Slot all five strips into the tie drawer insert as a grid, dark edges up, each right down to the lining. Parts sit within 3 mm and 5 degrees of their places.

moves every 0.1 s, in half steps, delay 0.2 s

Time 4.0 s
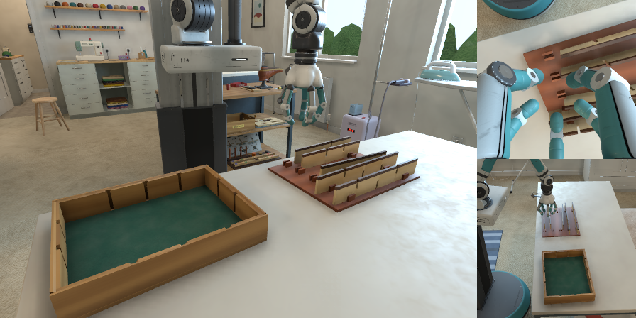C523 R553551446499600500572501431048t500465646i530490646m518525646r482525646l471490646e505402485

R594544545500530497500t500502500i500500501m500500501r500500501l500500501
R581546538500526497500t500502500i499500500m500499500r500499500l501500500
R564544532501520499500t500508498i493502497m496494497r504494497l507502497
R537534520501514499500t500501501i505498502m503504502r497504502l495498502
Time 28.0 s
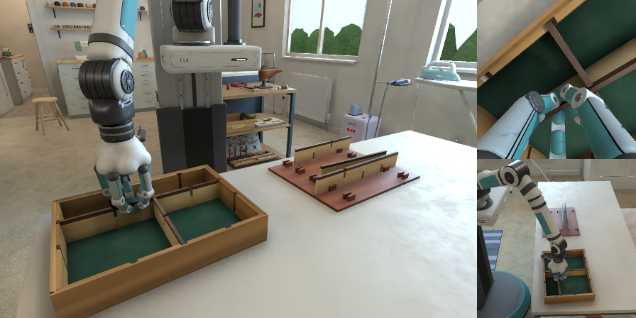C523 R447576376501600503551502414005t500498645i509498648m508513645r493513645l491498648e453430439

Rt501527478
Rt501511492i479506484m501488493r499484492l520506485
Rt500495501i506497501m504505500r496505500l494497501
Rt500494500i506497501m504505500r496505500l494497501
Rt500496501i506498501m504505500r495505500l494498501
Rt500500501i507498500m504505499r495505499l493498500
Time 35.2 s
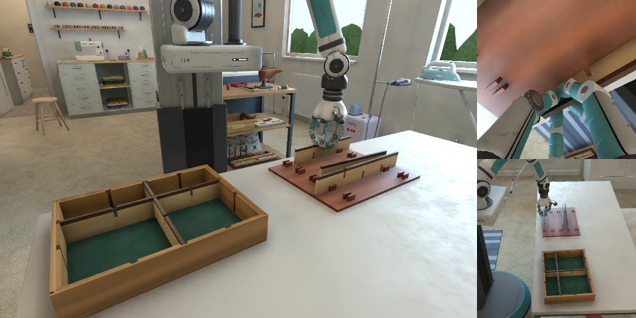C523 R577576465500600500450500586015t500495647i514496648m512517647r488517647l486496647e530422488

Ri490503500m500499499r500500499l508502498
Rl510503500
R497498503t500507496i485505492m494492495r505493496l514505495
R497492503t500517489i472509477m486480486r513481487l525508480
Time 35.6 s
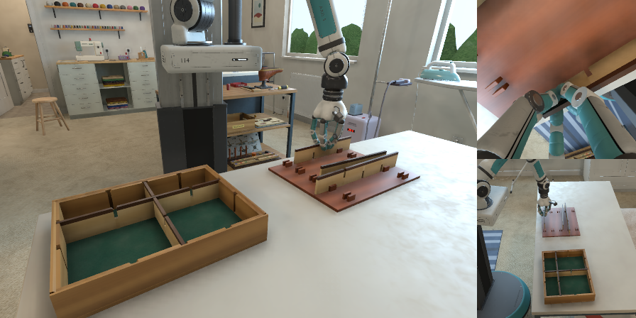C523 R577576465500600500450500586014t500495647i512496652m511516647r489516647l488496649e530422488

R497482503t500525481i461512463m479470474r520472476l536512465
R497464503t500526479i460512460m481469472r519471474l538512462
R499446501i461511463m484469474l537511465
R497432500500502500500t500523481m485469474r517471475
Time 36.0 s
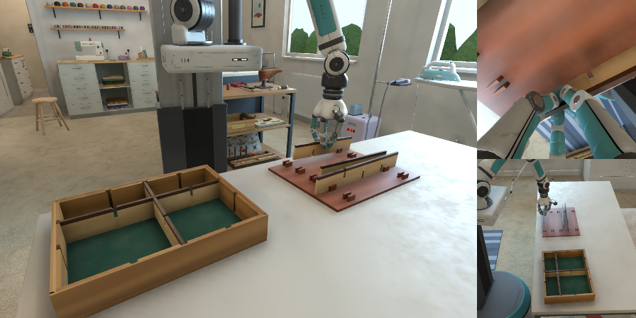C523 R577574465500600500450500586006t500499645i509499649m505515645r493514645l490498648e528419489

R489428494500506500500l536510466
R465436473500516500500r516471475
R438452449500528500500
R421474432500536500500t500524481m486468474
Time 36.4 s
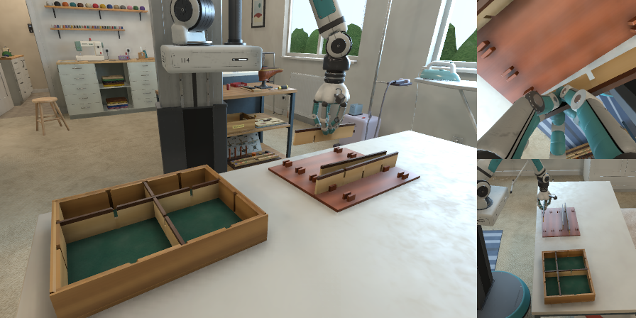C523 R575559464500600500452500588005t500499645i509499649m505515645r493514645l491498648e519410490

R413490428499538501500
R413498428499538501500
R413500428499540501500
R412502427499540501500m487468474r515470475
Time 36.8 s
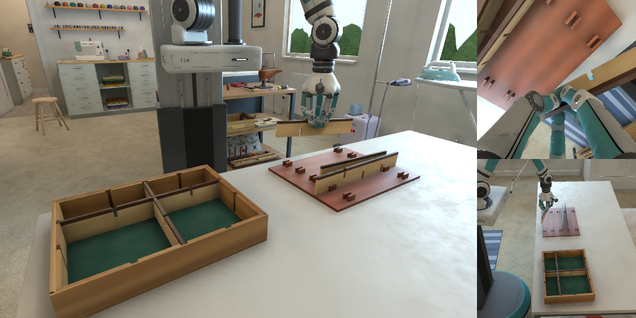C523 R559554449500600500477500597005t500499645i509499649m505514645r493514645l491498648e509405484

R412502427500540500500
R412500427500540500500
R413500428499540501500t499524480m488467474
R413500428499538501500
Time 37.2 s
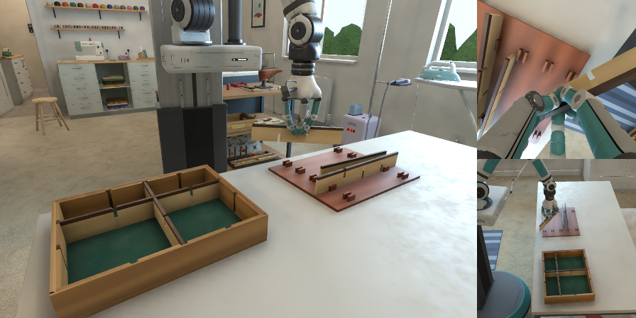C523 R541555433501600501506499600005t500499645i509499649m505514645r493514645l491498648e500404475

R413500428499538501500
R412500427499540501500t499524480m489467475r514470475
R412500427499540501500
R412500427499540501500
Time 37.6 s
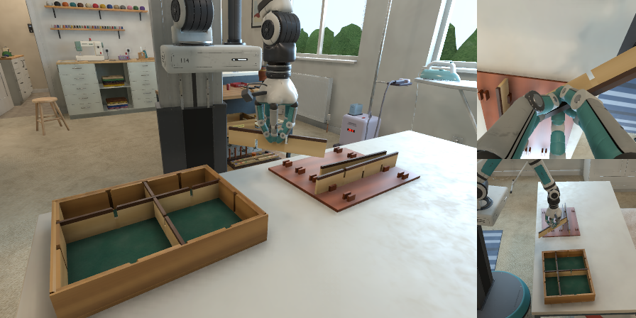C523 R522554417500600500535500594005t500499645i509499649m505514645r493514645l491498648e491404468

R413500428499540501500t499525480m490467475r513470476l536511466
R413500428499540501500
R413500428500538500500
R412502427500538500500
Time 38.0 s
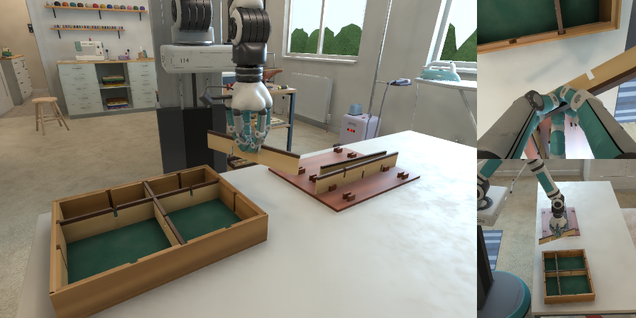C523 R504554401500600500561500579005t500498645i509499649m506514645r493514645l491498648e482407460

R413504428499538501500t499525480m491467476r512470476
R426514438499534501500
R442522454499528501500
R465524473499516501500t499525479m492467476r512470477
